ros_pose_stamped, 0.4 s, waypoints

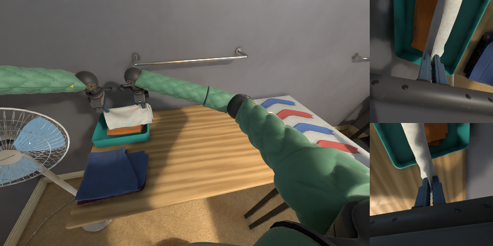R 844 87 1005, 27 0 -96, 96 0 27, 6. L 844 288 1005, 27 -1 -96, -96 0 -27, 5. Base. Camera 147 -13 1494, 71 -15 -69, -21 -98 0
right_pose: {position: {x: 0.8437, y: 0.0869, z: 1.0052}, orientation: {x: 0.701, y: 0.700, z: 0.094, w: 0.097}}
right_gripper: {position: 0.0064}
left_pose: {position: {x: 0.8442, y: 0.2881, z: 1.0054}, orientation: {x: -0.699, y: 0.702, z: -0.099, w: 0.096}}
left_gripper: {position: 0.0052}
base: {forward: 0.0000, left: 0.0000, turn_left: 0.000}

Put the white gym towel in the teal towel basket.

right_pose: {position: {x: 0.9540, y: 0.1428, z: 0.9734}, orientation: {x: 0.684, y: 0.681, z: 0.185, w: 0.184}}
right_gripper: {position: 0.0045}
left_pose: {position: {x: 0.9551, y: 0.3438, z: 0.9733}, orientation: {x: -0.680, y: 0.685, z: -0.184, w: 0.183}}
left_gripper: {position: 0.0040}
